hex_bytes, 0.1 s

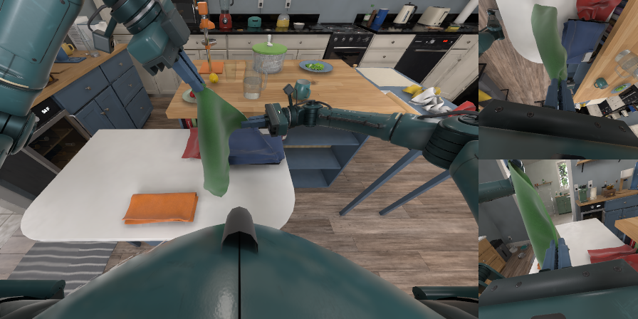R 17 302 416, -99 10 -8, -8 -1 100, 3. L -90 149 346, 41 88 23, 9 -30 95, 5. Base. Head 0 49. Camera 1402, 0 75 66, 100 0 0

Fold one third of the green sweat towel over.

8177FB7C97CB815802F8C82581680B800800800FFF800800800800800
